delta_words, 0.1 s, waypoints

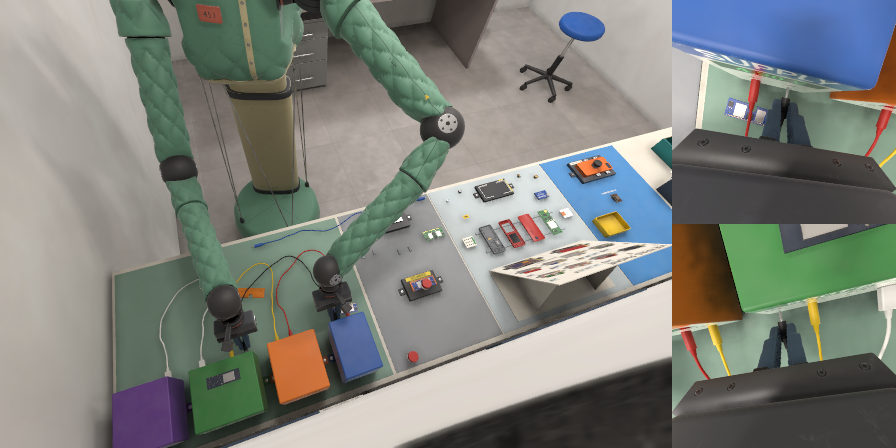R -229 1073 178, 12 93 -35, -95 0 -31, 10. L 45 1074 267, 12 92 -37, -95 0 -32, 10. Base. Camera 1949, 4 87 49, 100 -5 0

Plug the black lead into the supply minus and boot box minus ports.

R right 6 up 3 near 18 tipnear 1 close 10 L right 5 up 2 near 18 tipnear 1 close 10 B500500501
